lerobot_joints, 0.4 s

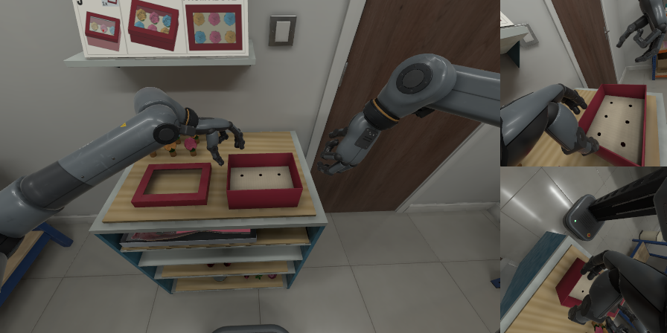R joints 78 99 -73 113 -58 67 30, 503 -221 203, 71 27 -65, -70 31 -64, 66, tips 16 6 123, 27 88 125, 6 88 125, -13 40 66. L joints 46 58 -37 120 76 -60 25, 549 42 165, -8 -31 -95, -73 66 -15, 60, tips 17 -8 124, 27 -85 125, 6 -85 124, -13 -40 66. Torso joints 565. Base. Head -2 45. Camera 131 -2 522, 71 -2 -71, -3 -100 0
{"right_j1.pos": 77.7, "right_j2.pos": 99.0, "right_j3.pos": -73.3, "right_j4.pos": 112.5, "right_j5.pos": -58.0, "right_j6.pos": 66.9, "right_j7.pos": 29.6, "right_grip.pos": 68, "right_thumb_x.pos": 16.5, "right_thumb_y.pos": 5.6, "right_thumb_z.pos": 123.4, "right_index_x.pos": 27.3, "right_index_y.pos": 87.6, "right_index_z.pos": 124.5, "right_middle_x.pos": 5.6, "right_middle_y.pos": 87.5, "right_middle_z.pos": 124.9, "right_ring_x.pos": -13.1, "right_ring_y.pos": 40.4, "right_ring_z.pos": 66.4, "left_j1.pos": 46.5, "left_j2.pos": 57.5, "left_j3.pos": -36.6, "left_j4.pos": 120.5, "left_j5.pos": 76.3, "left_j6.pos": -59.5, "left_j7.pos": 25.3, "left_grip.pos": 63, "left_thumb_x.pos": 17.2, "left_thumb_y.pos": -8.0, "left_thumb_z.pos": 124.1, "left_index_x.pos": 27.0, "left_index_y.pos": -84.8, "left_index_z.pos": 124.8, "left_middle_x.pos": 5.6, "left_middle_y.pos": -84.6, "left_middle_z.pos": 124.4, "left_ring_x.pos": -13.1, "left_ring_y.pos": -40.2, "left_ring_z.pos": 66.5, "t1.pos": 564.7, "forward.pos": 0.0, "left.pos": 0.0, "turn_left.pos": 0.0, "pan.pos": -1.9, "tilt.pos": 45.0}

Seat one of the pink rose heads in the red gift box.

{"right_j1.pos": 77.6, "right_j2.pos": 99.1, "right_j3.pos": -73.3, "right_j4.pos": 112.5, "right_j5.pos": -58.0, "right_j6.pos": 66.9, "right_j7.pos": 29.5, "right_grip.pos": 68, "right_thumb_x.pos": 16.6, "right_thumb_y.pos": 5.9, "right_thumb_z.pos": 123.4, "right_index_x.pos": 27.3, "right_index_y.pos": 87.3, "right_index_z.pos": 124.5, "right_middle_x.pos": 5.6, "right_middle_y.pos": 87.2, "right_middle_z.pos": 124.8, "right_ring_x.pos": -13.3, "right_ring_y.pos": 40.3, "right_ring_z.pos": 65.9, "left_j1.pos": 41.5, "left_j2.pos": 62.0, "left_j3.pos": -25.0, "left_j4.pos": 111.0, "left_j5.pos": 100.7, "left_j6.pos": -62.8, "left_j7.pos": -4.0, "left_grip.pos": 62, "left_thumb_x.pos": 17.3, "left_thumb_y.pos": -8.1, "left_thumb_z.pos": 124.1, "left_index_x.pos": 26.9, "left_index_y.pos": -84.8, "left_index_z.pos": 124.8, "left_middle_x.pos": 5.6, "left_middle_y.pos": -83.9, "left_middle_z.pos": 124.8, "left_ring_x.pos": -13.3, "left_ring_y.pos": -40.3, "left_ring_z.pos": 66.3, "t1.pos": 564.7, "forward.pos": 0.0, "left.pos": 0.0, "turn_left.pos": 0.0, "pan.pos": -1.9, "tilt.pos": 45.0}
